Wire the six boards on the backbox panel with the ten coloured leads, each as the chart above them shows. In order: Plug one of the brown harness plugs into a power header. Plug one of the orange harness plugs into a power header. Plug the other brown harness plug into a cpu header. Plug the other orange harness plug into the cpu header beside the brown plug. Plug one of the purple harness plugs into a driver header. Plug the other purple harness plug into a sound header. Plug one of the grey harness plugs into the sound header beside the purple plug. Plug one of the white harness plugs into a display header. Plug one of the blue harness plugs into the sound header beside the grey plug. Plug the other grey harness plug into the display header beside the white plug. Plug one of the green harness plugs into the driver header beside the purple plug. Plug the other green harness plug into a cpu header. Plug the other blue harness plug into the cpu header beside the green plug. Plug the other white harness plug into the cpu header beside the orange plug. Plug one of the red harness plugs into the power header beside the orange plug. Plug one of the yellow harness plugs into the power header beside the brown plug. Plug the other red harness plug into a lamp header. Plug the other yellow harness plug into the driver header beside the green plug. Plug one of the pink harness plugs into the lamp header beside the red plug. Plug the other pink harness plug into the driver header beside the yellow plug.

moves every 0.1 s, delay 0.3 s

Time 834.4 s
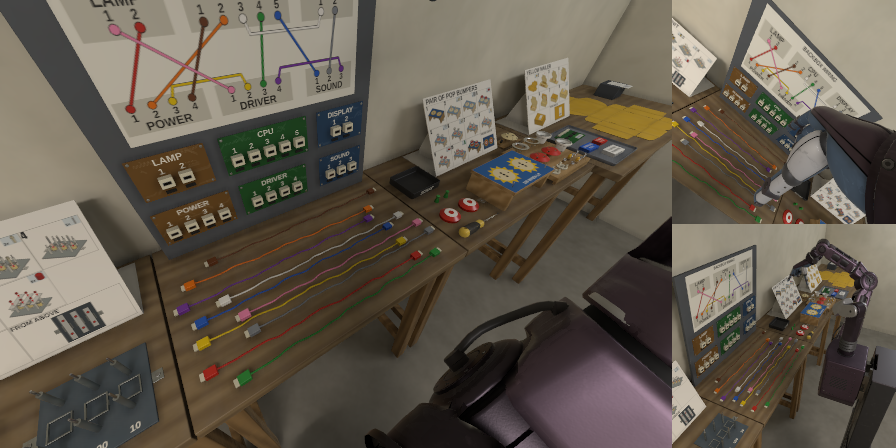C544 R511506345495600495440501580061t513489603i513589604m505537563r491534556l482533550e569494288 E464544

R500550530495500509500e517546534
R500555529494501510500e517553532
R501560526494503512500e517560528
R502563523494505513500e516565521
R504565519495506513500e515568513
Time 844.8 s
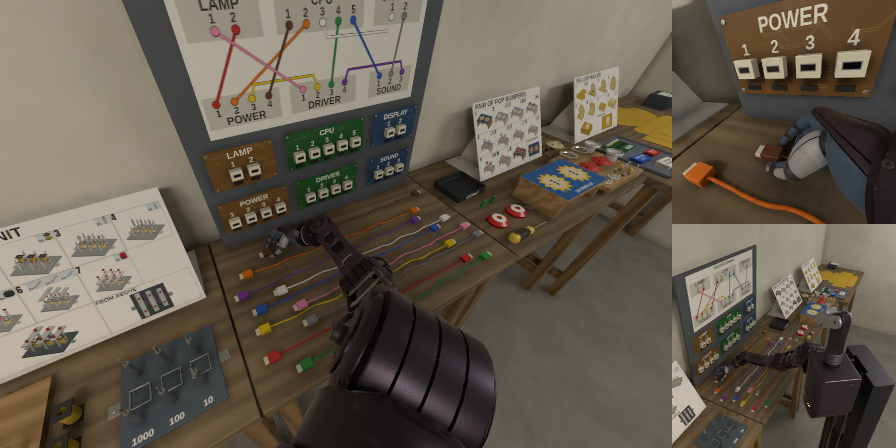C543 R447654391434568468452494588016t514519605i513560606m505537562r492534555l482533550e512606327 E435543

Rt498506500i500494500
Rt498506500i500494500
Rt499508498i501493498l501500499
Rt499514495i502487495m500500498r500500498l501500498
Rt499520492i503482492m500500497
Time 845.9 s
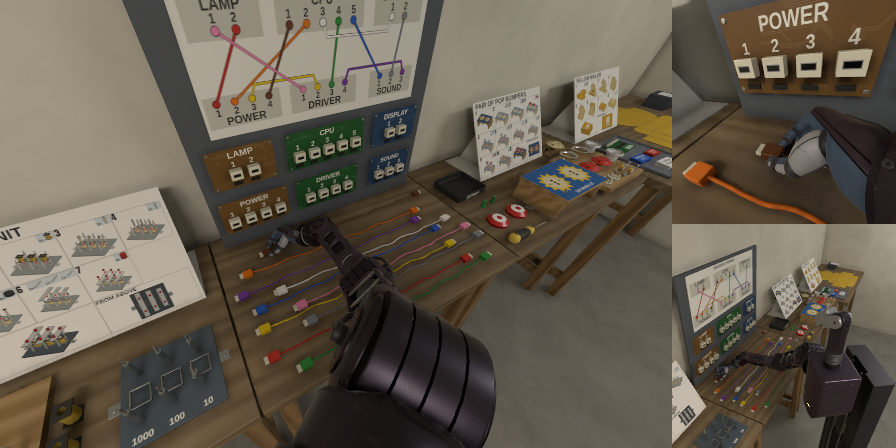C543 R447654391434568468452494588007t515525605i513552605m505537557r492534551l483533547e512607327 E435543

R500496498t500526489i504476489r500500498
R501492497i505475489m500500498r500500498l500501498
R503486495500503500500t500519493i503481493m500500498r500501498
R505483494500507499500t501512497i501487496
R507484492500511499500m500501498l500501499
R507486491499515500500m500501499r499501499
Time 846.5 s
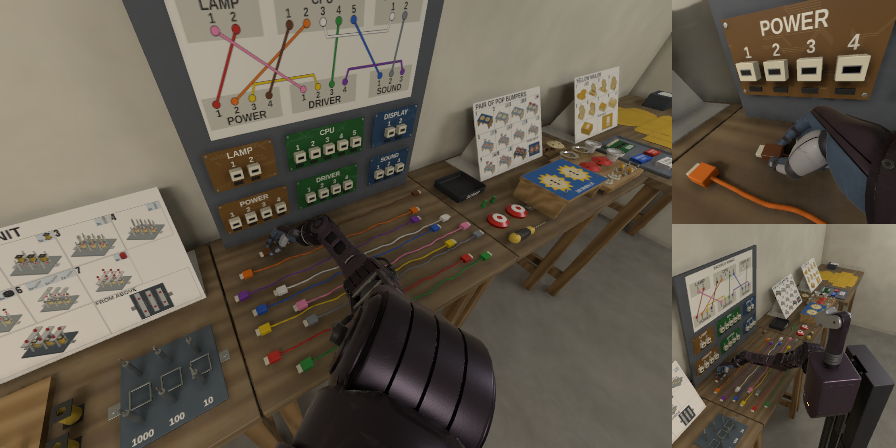C543 R448651390434568469453495588006t513526604i513553606m505537554r492534549l482533544e516607325 E435543

R506488491499517500500t503516495i502484495
R505488491499517500500t503519493i502482493l500501500
R505489492500518501500t504521492i503480492r500501499
R506489492500519500500t502514496i502487496
R506489492500519499500t502516495i502485494
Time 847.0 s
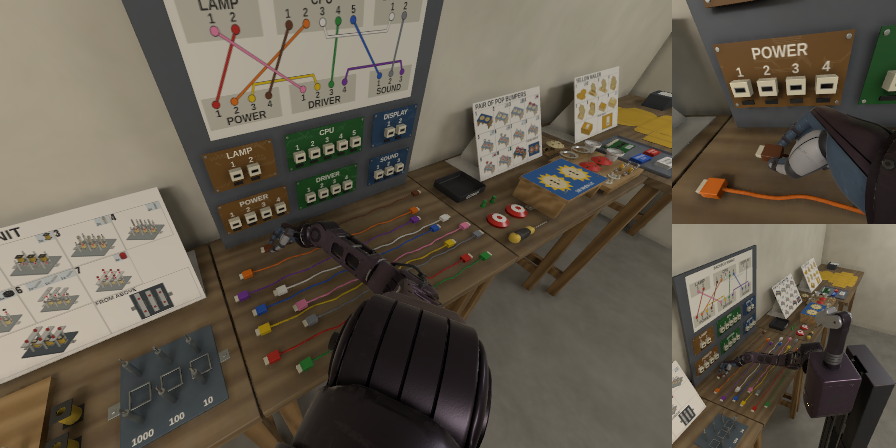C543 R451644387429569487478496597008t513525605i513552606m505538552r491535547l482535543e531609319 E435543

R506490493500518499500t502518494i500482493
R506491495499518500500t502520493i502479492
R506491496499519500500t503523491i504478490
R506491498500519499500t503525490i505476489
R506492501500519499500t503526489i505475488
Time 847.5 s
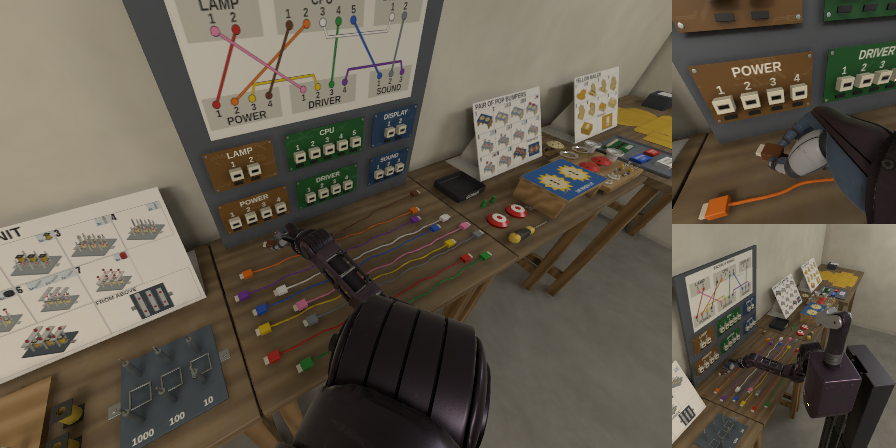C543 R455639384429569511512496599007t514526605i513552606m505538552r491536547l482535543e525621304 E435543

R506493504499518499500i505475489e474506490
R506493505499518499500e474504494
R506493506500518499500t501523491i504478491e474502495
R506493506500519499500t501520493i504480492e477500499
R506492506500519499500t501522492i504478491e482498504
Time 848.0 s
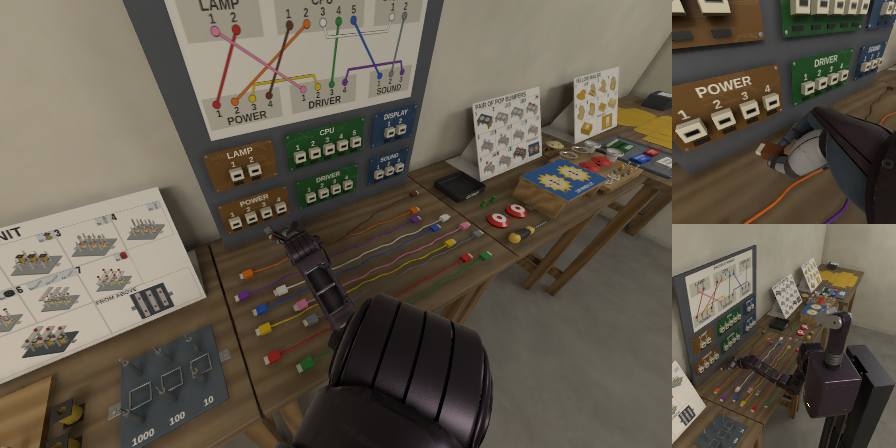C543 R459634386437570533545497589007t515526605i513552606m505538552r491536547l482535543e511626296 E435543

R505493506500518499500t501520493i502479492e481497505
R506492507500519499500t502512497i497486495l500500499e476496505
R506492507499519499500e473494504
R504493507500517499500t506513496i492487494e470493503
R502494508500515499500t506514495i498487495
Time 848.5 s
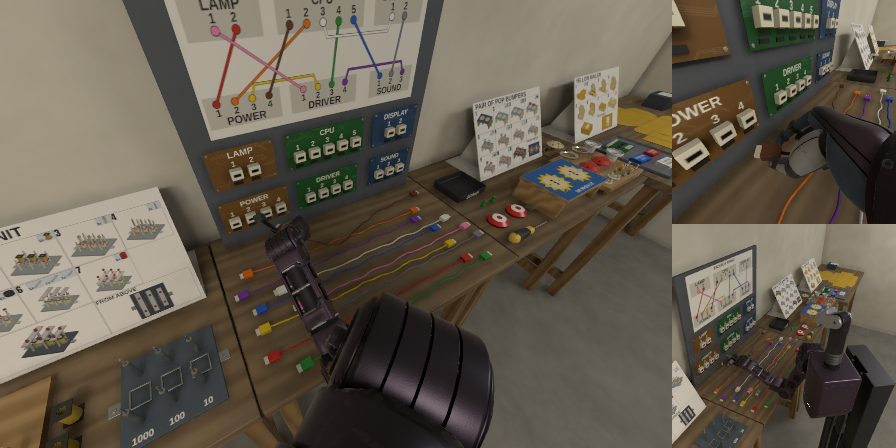C543 R463631391453571553572497569006t512526605i523551606m505538552r491536547l482535543e500625296 E435543

R499497511500512499500t504516495
R496500514500508500500t501514496i502489497l500500501
R493503515t499514496
R492503515t499513496i502488496
R493502511
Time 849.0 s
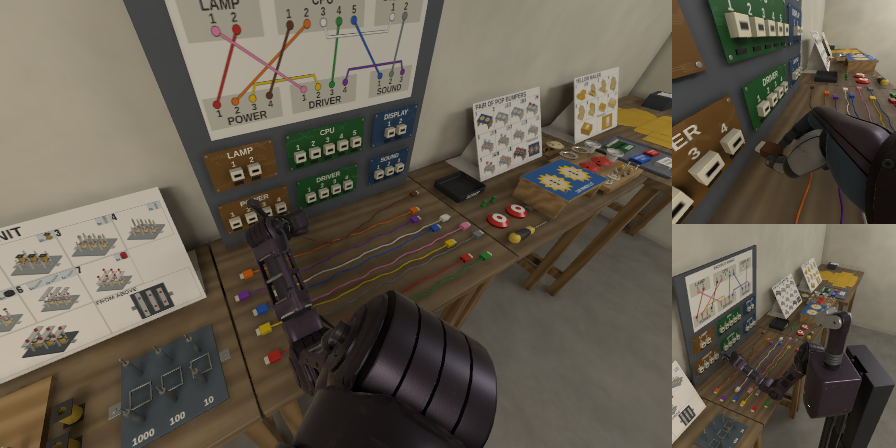C543 R464629398468572562587497548007t518526605i513553606m505538552r491536547l481535542e487621300 E435543

R495501507
hold
Rt498512497i502487496
hold
hold
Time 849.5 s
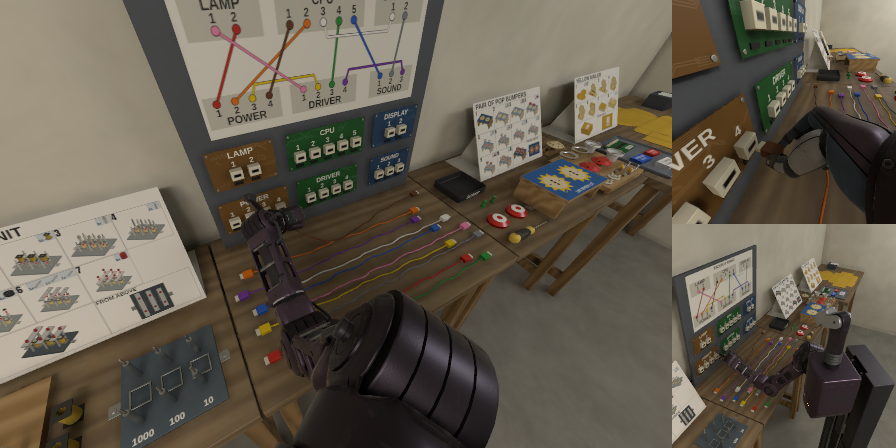C543 R461630403468572562587497548007t517526605i513553606m505538552r491536547l481535543e485618305 E435543

hold
hold
R499499500501498496500
R498499500502497492500
R498499500502496491500
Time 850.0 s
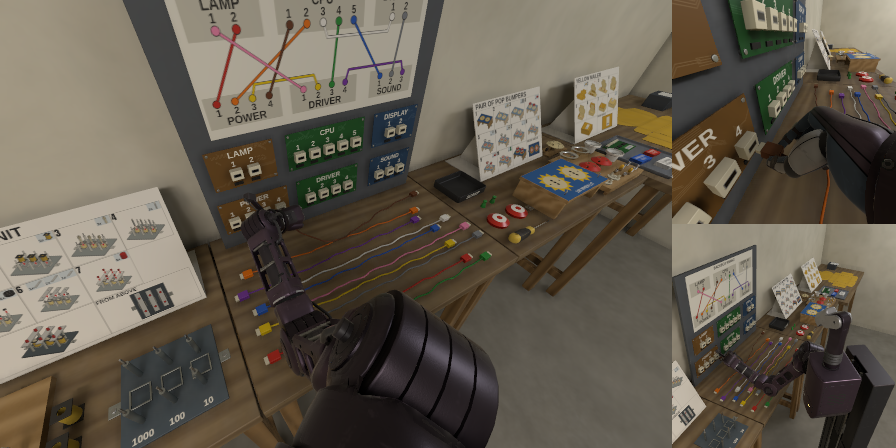C543 R461630403468572562587497549008t516525605i513553606m505538552r491536547l481535543e485618305 E435543

R498499500502496492500
R497499501501497495500
R498498502
R499498502
R499499502
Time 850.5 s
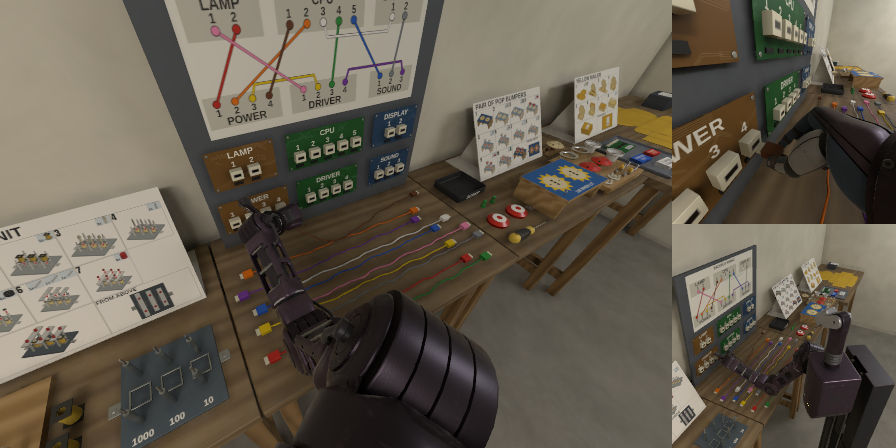C543 R460631403474574562583484554008t516525605i513553606m505538552r491536547l481535543e486618306 E435543

R499500501502500501500
R499500501502500502500
R498499501499500500500
R498498502496500499500t500514496i503485495
R498499501498500500500t501516495i503482494
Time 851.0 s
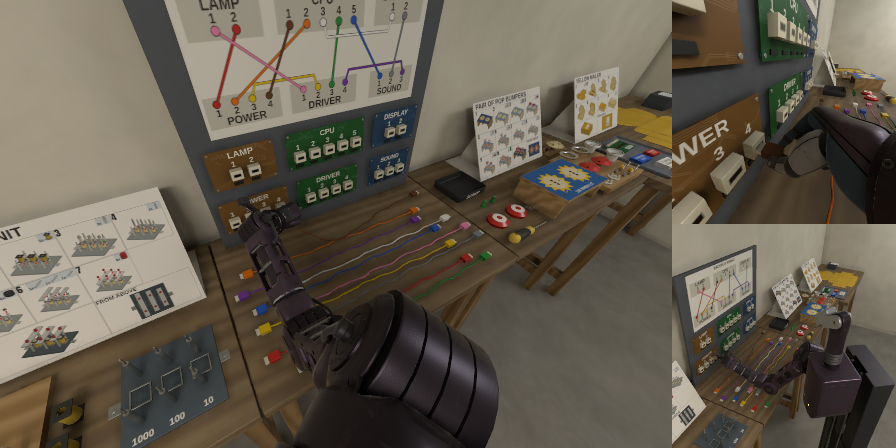C543 R460630405473573563583484554008t514525605i513553606m505538552r491536547l481535543e486617307 E435543

R498500501501500501500t502519493i503480492
Rt504521492i504478491
Rt505523491i505476489
Rt506525490i506474488
Ri505474488
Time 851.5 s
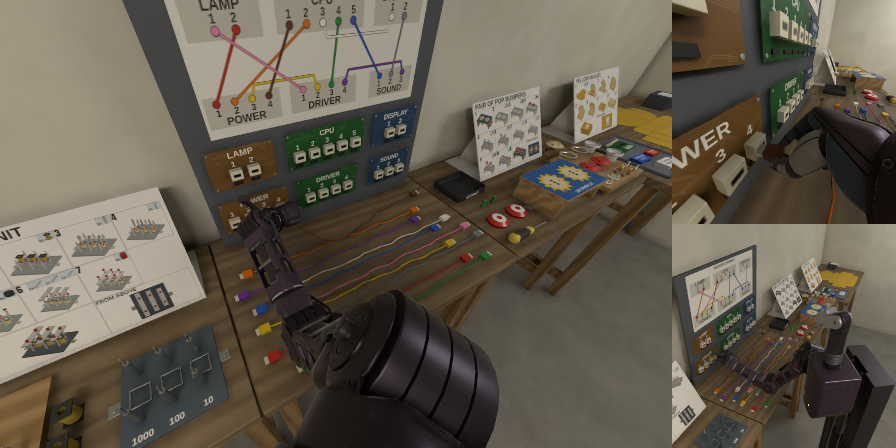C543 R459630406473574562583485554007t512526605i512553606m505538552r491536547l481535543e485616308 E435543

R499500500
R500500498
R501500496
R502500495
R503500493501500499500t503519493i503481492
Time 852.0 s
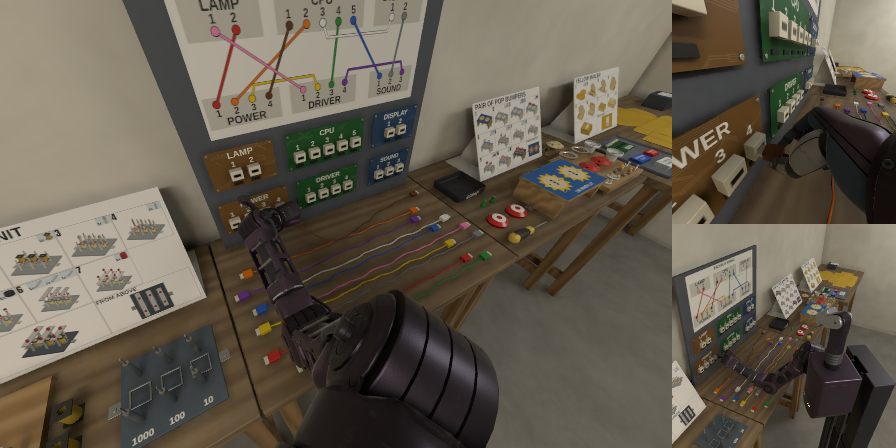C543 R460630405473574562583485554007t513526605i513552606m505538552r491536547l481535543e485617308 E435543

R503500493t500512496i501487496
R502499494
R502499496
hold
hold
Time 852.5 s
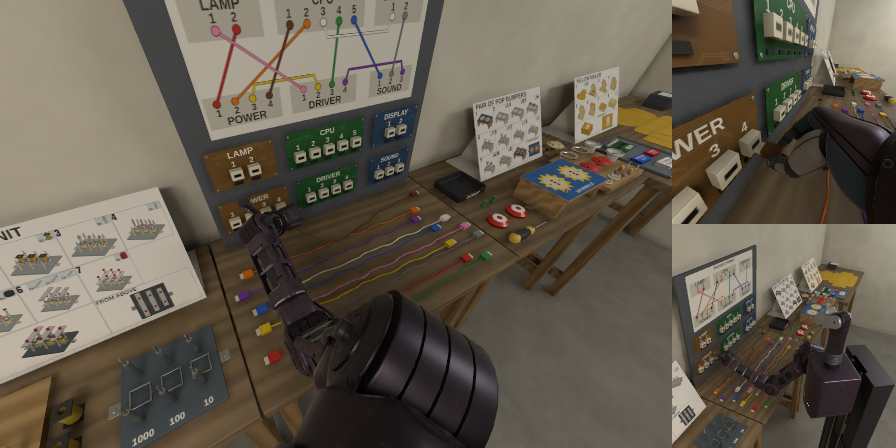C543 R461630403474574562583484554008t516525605i513553606m505538552r491536547l481535543e486618305 E435543

hold
hold
R499499500499502501500
R499499502498504503500
R499499503497505504500
R499498503497504504500
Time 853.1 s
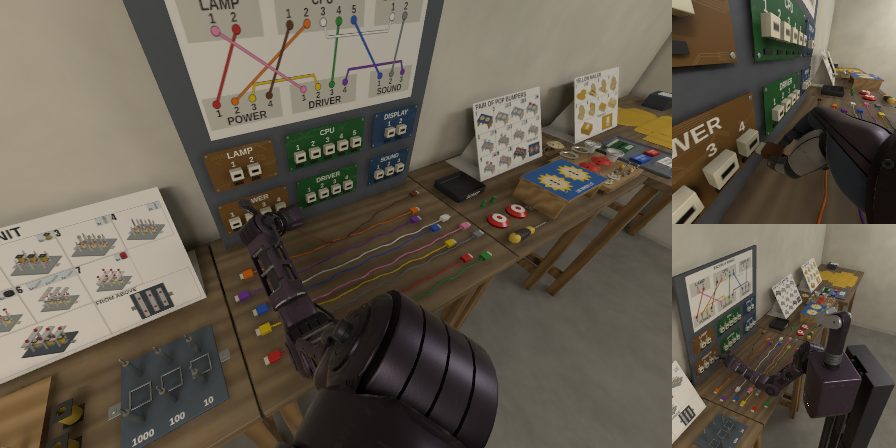C543 R461630402474574562583485553008t515525605i513553606m505538552r491536547l481535543e486618305 E435543

R499498502e490495501
R499499502e490496499
R498500501
R499499501
R500499501501500501500
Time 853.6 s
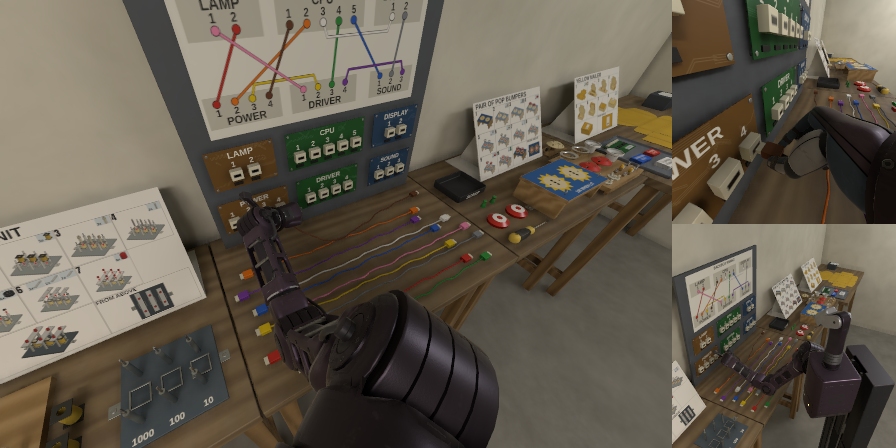C543 R460630404474575561587491549008t515525605i513553606m505538552r491536547l481535543e481616306 E435543

R499500501502500502500
R499499502499500501500
R499498502496500499500t501514496i503485495
Rt501516495i503482493
R498500501501500501500t503519494i504480492
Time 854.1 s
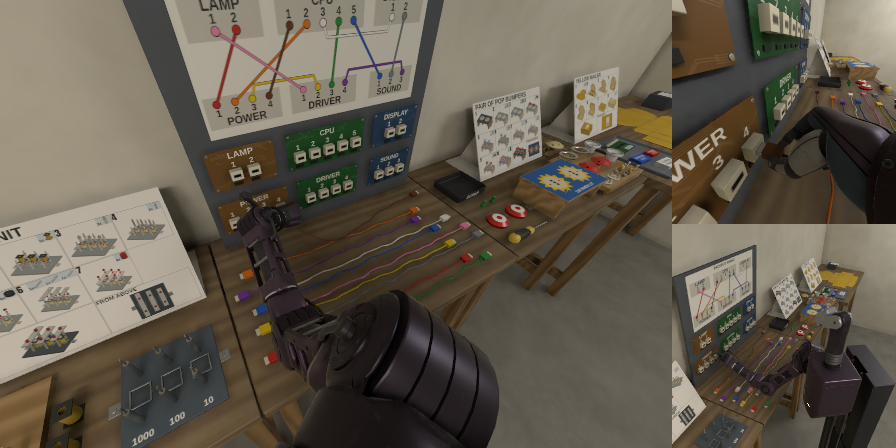C543 R460630406472574561587492549008t514525605i513553606m505538552r491536547l481535543e481615307 E435543

Rt504521493i504478491
Rt504524491i504476489
Rt504526490i503474488
hold
hold
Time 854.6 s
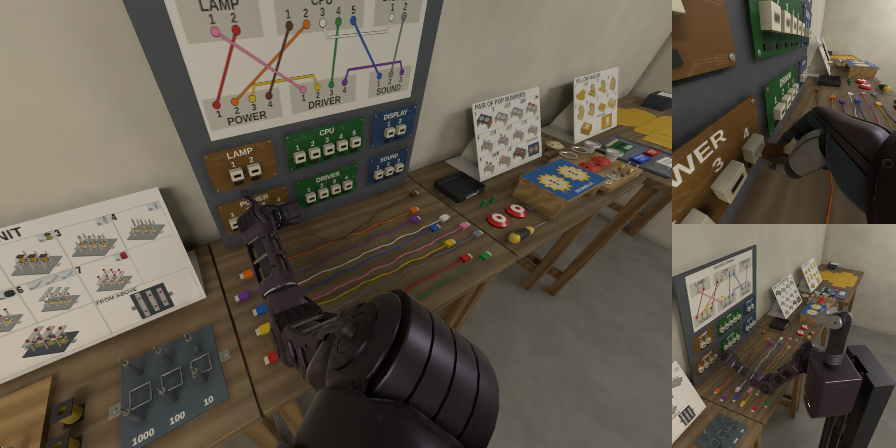C543 R460630406472575560587493549007t514526605i513552605m505538552r491536547l481535543e480615308 E435543

R498501501503501501500t505529487i506471485
R497502502505501502500t506532484i507468483
R496502502502501502500t506533484i507468482
R496501504499501501500
R496499505497502500500
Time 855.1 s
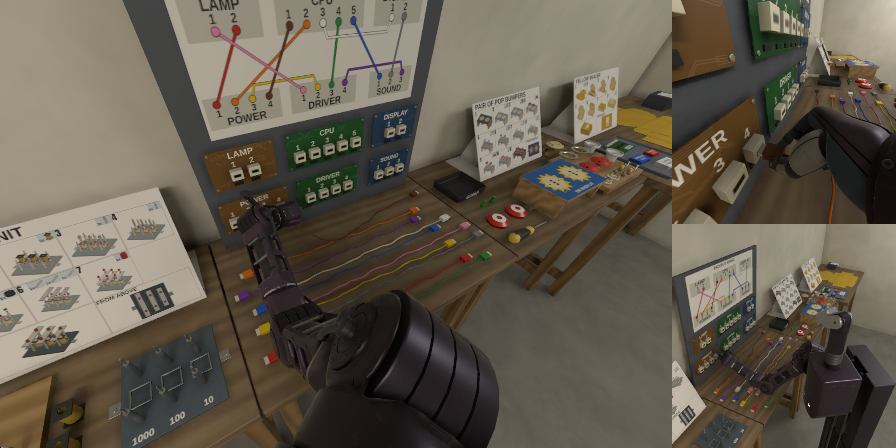C543 R460630406472572563588492548007t513526605i513552605m505538552r491536547l481535543e480615307 E435543

R496498505497502500500
R495499506498501500500
R495501505499501500500
R495500505
R495501505500500501500
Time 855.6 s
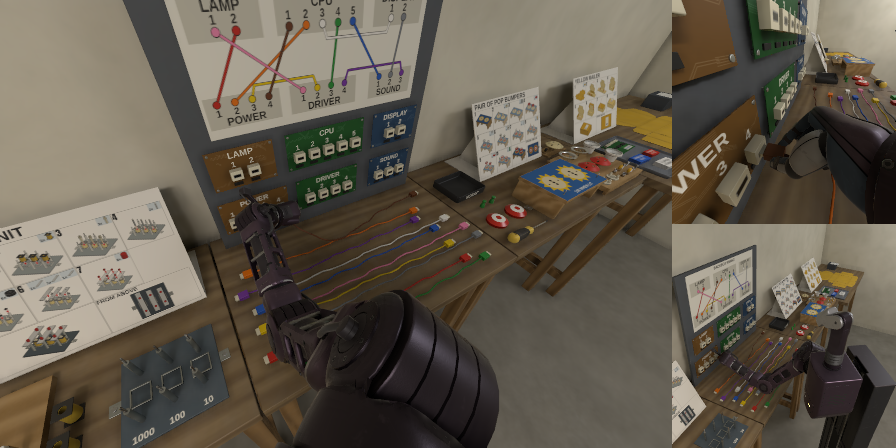C543 R459630407473575561589495545006t511527604i513552605m505538552r491536547l481535543e478613310 E435543

Rt509532484
hold
R495501505
hold
R496502505502500500500t511535481i509465479
R495504503506501503500t511537479i509463477
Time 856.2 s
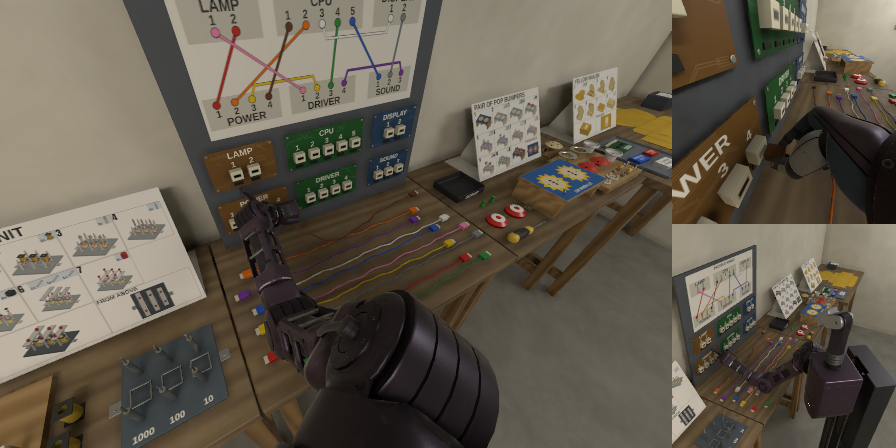C543 R459630408473575560589496545006t511527604i513553605m505538552r491536547l481535543e477612311 E435543

R495505502510502505500i509463476
R495502503503502501500
R495497505493501495500
R496493506487500492500
R496493506488500493500
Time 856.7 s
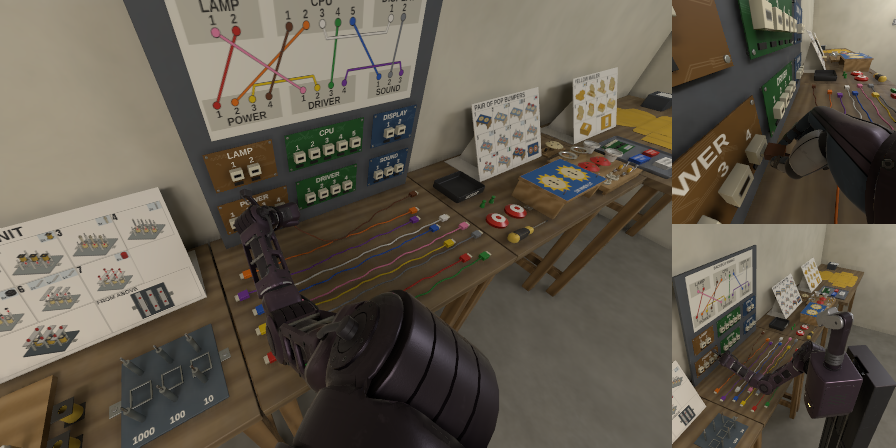C543 R458631407472569567590496542005t512528604i513554606m505538552r491536547l481535543e478614308 E435543

R496499505498500499500e493493504
R497504503508500505500
R498507501513500508500
R498506501513500507500
R498502503504500502500
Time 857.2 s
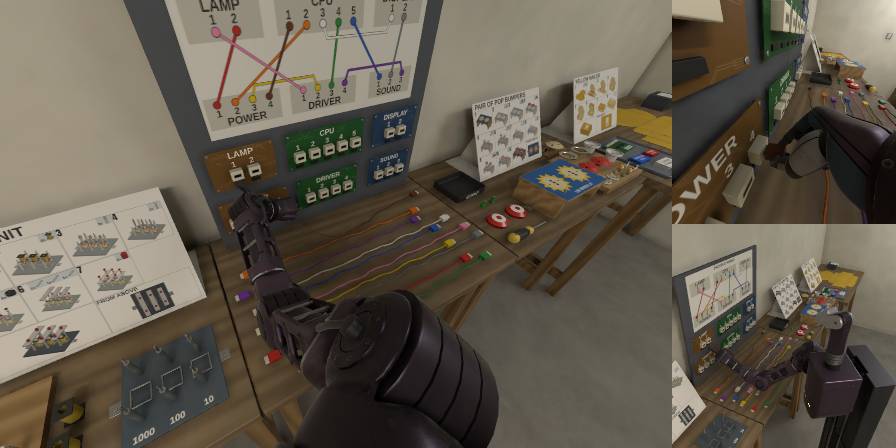C543 R458630408477578558590495542005t513528604i513554605m505538552r491536547l481535543e475610311 E435543

R497497504493500496500
R497494505487500492500
R497493505487500493500e486482515
R498498503497500499500
R498502501507500504500t511536479i510462476
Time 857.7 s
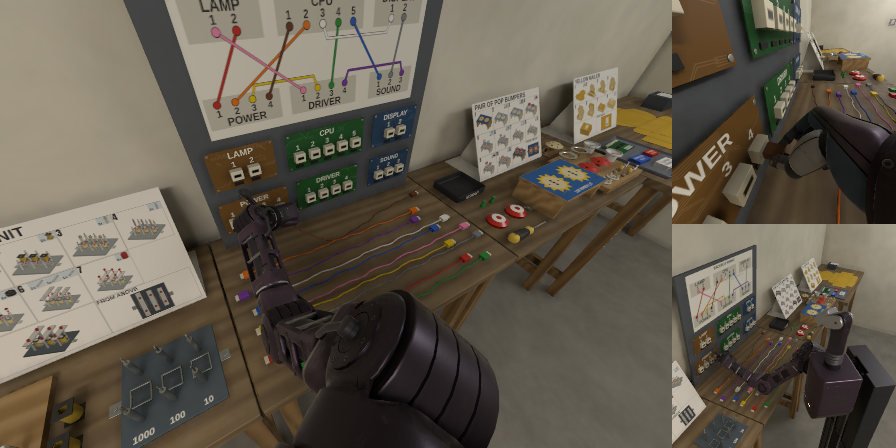C543 R458630408475575561591496542006t513528604i513553605m505538552r491536547l481535543e475610311 E435543

R499502501508500504500e509508496
R498501502504500502500
hold
hold
hold
